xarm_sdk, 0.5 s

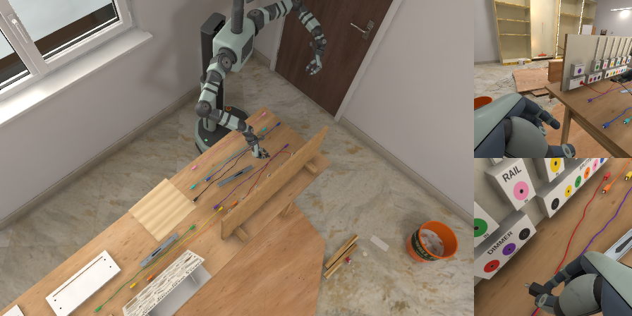R 506 -422 92, 69 45 -56, 7 -82 -57, 2, tips 13 30 105, 13 50 106, 6 38 53, -9 35 48. L 490 191 222, -39 -68 -62, -87 50 0, 14, tips 13 -20 105, 13 -58 106, 5 -36 63, -8 -34 55. Base. Camera 766 -1427 1892, -20 44 -88, 88 48 5
right.set_servo_cartesian([505.6, -422.1, 92.5, -134.6, -36.8, -26.3])
right.set_gripper_position(19)
right.move_thumb(13.3, 29.7, 104.8)
right.move_index(13.0, 50.3, 105.6)
right.move_middle(5.7, 37.9, 53.3)
right.move_ring(-8.6, 34.7, 47.9)
left.set_servo_cartesian([490.2, 190.9, 222.2, -179.7, -51.9, -120.1])
left.set_gripper_position(152)
left.move_thumb(12.8, -20.1, 104.6)
left.move_index(12.9, -57.9, 105.7)
left.move_middle(5.0, -36.3, 62.7)
left.move_ring(-8.5, -33.8, 55.5)
base.move(0.0, 0.0, 0.0)

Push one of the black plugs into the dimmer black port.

right.set_servo_cartesian([558.3, -487.6, 63.7, -130.0, -24.8, -51.9])
right.set_gripper_position(0)
right.move_thumb(14.1, 38.1, 102.4)
right.move_index(14.5, 40.8, 102.6)
right.move_middle(5.7, 37.3, 53.8)
right.move_ring(-8.6, 35.2, 47.8)
left.set_servo_cartesian([490.4, 190.8, 222.2, -179.7, -51.8, -120.2])
left.move_thumb(13.0, -20.0, 104.7)
left.move_index(12.8, -58.0, 105.5)
left.move_middle(5.4, -36.3, 62.4)
left.move_ring(-8.5, -33.5, 55.7)
base.move(0.1, 0.0, 0.0)
